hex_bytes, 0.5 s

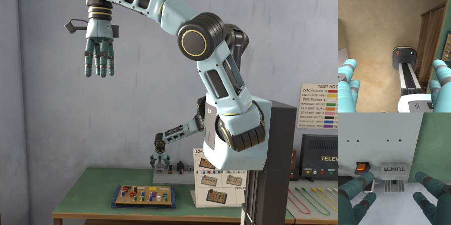R -39 622 1693, -1 86 51, -100 0 -1, 62, tips 19 -39 131, 19 39 131, -19 39 131, -19 -39 131. L -186 22 769, 0 100 0, -4 0 100, 112, tips 19 66 131, 19 -66 131, -19 -66 131, -19 66 131. Base. Camera 702, 1 17 99, 100 -3 0

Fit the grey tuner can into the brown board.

7B27F897780580C7FF71F800800800800800800800800800800800800800800800800800800000800800800800800800800800800800800800800800800
